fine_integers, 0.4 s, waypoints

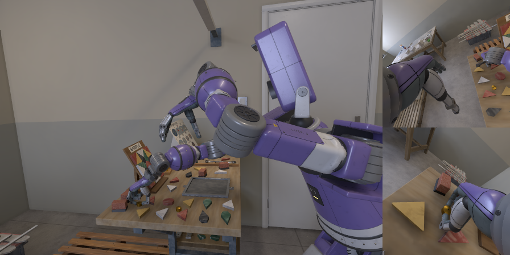R 666 -309 0, 0 0 -100, 95 -32 0, 12, tips 17 27 107, 18 64 108, 6 43 74, -10 40 66. L 479 -79 343, 0 0 -100, -100 0 0, 96, tips 15 12 123, 21 -106 124, 4 -106 125, -13 -107 122. Base. Camera 536 661 480, -12 -98 -15, -99 13 -5
66594,-30883,-13,-25467,-18380,-16,1191,1689,2663,10699,1767,6384,10823,636,4324,7408,-983,4020,6561,47852,-7867,34276,22209,-22213,15,9600,1508,1200,12308,2106,-10571,12421,399,-10626,12528,-1252,-10685,12156,0,0,0

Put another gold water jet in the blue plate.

66597,-30883,-30,-25455,-18398,-28,0,1771,3388,10419,1888,5531,10480,639,4330,6879,-982,4026,6081,47857,-7871,34275,22209,-22213,14,9600,1508,1200,12308,2106,-10571,12421,399,-10626,12528,-1252,-10685,12156,-2,7,1
